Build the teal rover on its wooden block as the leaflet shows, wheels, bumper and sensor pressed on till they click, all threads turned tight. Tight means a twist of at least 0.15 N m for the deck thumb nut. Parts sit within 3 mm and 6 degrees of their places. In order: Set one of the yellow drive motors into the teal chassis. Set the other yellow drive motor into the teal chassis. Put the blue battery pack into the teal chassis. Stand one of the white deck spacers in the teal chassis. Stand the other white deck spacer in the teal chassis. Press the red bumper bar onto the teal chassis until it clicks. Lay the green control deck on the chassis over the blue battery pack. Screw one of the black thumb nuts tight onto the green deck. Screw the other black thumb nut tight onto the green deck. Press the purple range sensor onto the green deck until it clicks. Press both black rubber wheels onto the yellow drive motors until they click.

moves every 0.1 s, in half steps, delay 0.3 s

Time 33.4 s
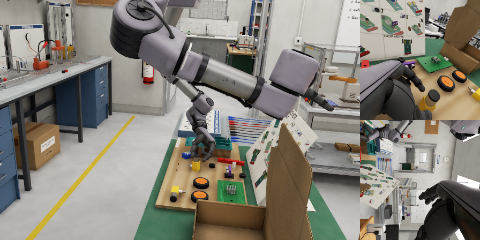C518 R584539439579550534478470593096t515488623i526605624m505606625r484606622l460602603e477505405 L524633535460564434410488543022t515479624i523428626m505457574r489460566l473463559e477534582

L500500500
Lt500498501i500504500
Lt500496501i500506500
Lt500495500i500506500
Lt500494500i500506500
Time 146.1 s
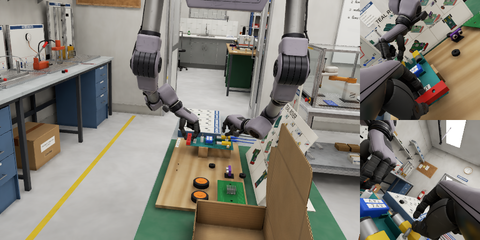C518 R557620583475579557468438571000t515537624i521556625m505543574r489540566l473538559e585532492 L515626577506600499401506511012t514466624i522440625m505440625r488457555l472460550e471538520

L499500498
L499504498t504474490i499514495m500513494
Lt501491497i500505498m500505498
Lt500501500i500499500m500499500
Rt498489502
hold
Lt500500499i500499500m500500499
Lt500502500i500497500m500498500
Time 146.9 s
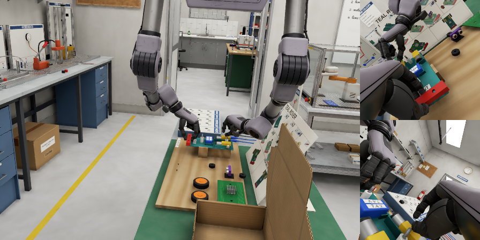C518 R556620583475579557468438572000t515537624i521556625m505543574r489540566l473538559e585532492 L515627577506600499401506511015t514468624i522438625m505438625r488457555l472460550e471538520

Rt498490502 Lt500505500i500495500m500495500r500501503l500501503
Li500497500r500501505l500501504
Lt501502500i500499500m500498500r500501505l500501505
Lr500501506l500501505
Lr500501505l500501504
Lr500501504l500501503
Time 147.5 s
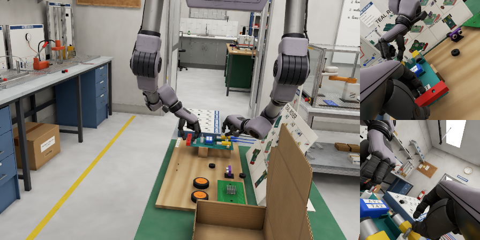C518 R556620583475579557468438572000t515537624i521556625m505543574r489540566l473538559e585533492 L515627577506600499401506511025t514473624i522433625m505433625r488459560l473461554e471538520

hold
Rt498491502
R500502497 L502496499
R502490499 L502480499
R502476499 L498460501
R500456500 L484440515506502501500
